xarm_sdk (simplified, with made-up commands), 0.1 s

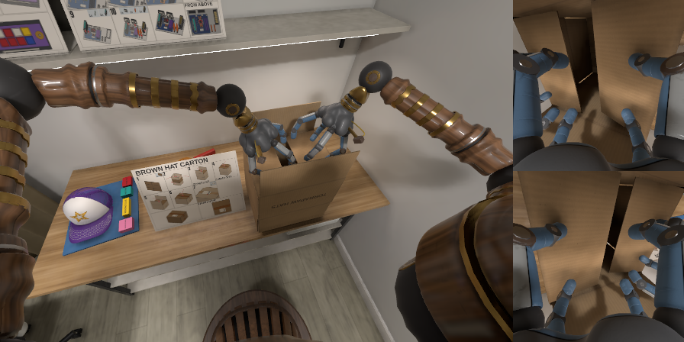R 599 -314 352, 1 47 -88, 56 73 39, 132, tips 0 -78 179, 75 0 179, 0 74 179, -77 -1 179. L 585 -167 340, 4 -47 -88, -68 63 -37, 131, tips 0 75 179, 75 0 179, 0 -75 179, -78 2 178. Base. Camera 112 -17 876, 61 -11 -78, -18 -98 0
right.set_servo_cartesian([599.0, -313.8, 351.9, 156.0, -14.7, 149.3])
right.set_gripper_position(575)
right.move_thumb(0.0, -77.8, 178.8)
right.move_index(74.9, -0.1, 178.9)
right.move_middle(0.4, 74.0, 178.8)
right.move_ring(-77.0, -1.2, 179.0)
left.set_servo_cartesian([585.1, -166.8, 339.6, -157.4, -17.4, -139.8])
left.set_gripper_position(568)
left.move_thumb(0.0, 75.4, 178.7)
left.move_index(74.7, 0.1, 178.9)
left.move_middle(-0.4, -74.7, 178.7)
left.move_ring(-77.8, 1.9, 178.3)
base.move(0.0, 0.0, 0.0)

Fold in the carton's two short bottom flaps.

right.set_servo_cartesian([601.2, -326.2, 405.4, 155.6, -6.1, 158.4])
right.set_gripper_position(583)
right.move_thumb(0.0, -79.5, 178.9)
right.move_index(74.7, -0.4, 178.5)
right.move_middle(0.3, 74.4, 178.8)
right.move_ring(-74.8, 0.3, 179.0)
left.set_servo_cartesian([584.1, -158.1, 375.5, -157.3, -13.2, -145.9])
left.set_gripper_position(584)
left.move_thumb(0.0, 78.7, 178.8)
left.move_index(74.1, 0.2, 178.9)
left.move_middle(-0.3, -75.3, 179.0)
left.move_ring(-75.7, -0.1, 178.3)
